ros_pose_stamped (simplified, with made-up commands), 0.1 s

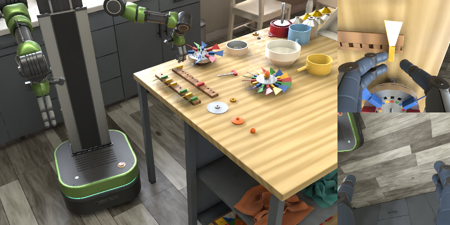R 659 -172 1046, 0 0 -100, 100 0 0, 126, tips 0 -75 146, 12 74 147, -12 74 147. L 150 534 870, 3 1 -100, -98 -17 -3, 19, tips 0 19 146, 12 -18 147, -12 -18 147. Base. Camera 1911 -129 1810, -78 26 -56, 35 93 -6
right_pose: {position: {x: 0.6592, y: -0.1719, z: 1.0458}, orientation: {x: -0.707, y: -0.707, z: 0.001, w: 0.001}}
right_gripper: {position: 0.1261}
right_thumb: {thumb_x: 0.0000, thumb_y: -0.0748, thumb_z: 0.1456}
right_index: {index_x: 0.0115, index_y: 0.0736, index_z: 0.1467}
right_middle: {middle_x: -0.0115, middle_y: 0.0736, middle_z: 0.1467}
left_pose: {position: {x: 0.1501, y: 0.5335, z: 0.8697}, orientation: {x: -0.766, y: 0.643, z: -0.008, w: 0.010}}
left_gripper: {position: 0.0193}
left_thumb: {thumb_x: 0.0000, thumb_y: 0.0188, thumb_z: 0.1459}
left_index: {index_x: 0.0115, index_y: -0.0176, index_z: 0.1466}
left_middle: {middle_x: -0.0115, middle_y: -0.0176, middle_z: 0.1467}
base: {forward: 0.0000, left: 0.0000, turn_left: 0.000}

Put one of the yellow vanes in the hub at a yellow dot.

right_pose: {position: {x: 0.6593, y: -0.1715, z: 1.0459}, orientation: {x: -0.707, y: -0.707, z: 0.002, w: 0.001}}
left_pose: {position: {x: 0.1512, y: 0.5332, z: 0.8599}, orientation: {x: -0.765, y: 0.644, z: -0.010, w: 0.010}}
left_thumb: {thumb_x: 0.0000, thumb_y: 0.0187, thumb_z: 0.1459}
left_index: {index_x: 0.0115, index_y: -0.0172, index_z: 0.1466}
left_middle: {middle_x: -0.0115, middle_y: -0.0174, middle_z: 0.1466}
base: {forward: 0.0000, left: 0.0001, turn_left: 0.000}
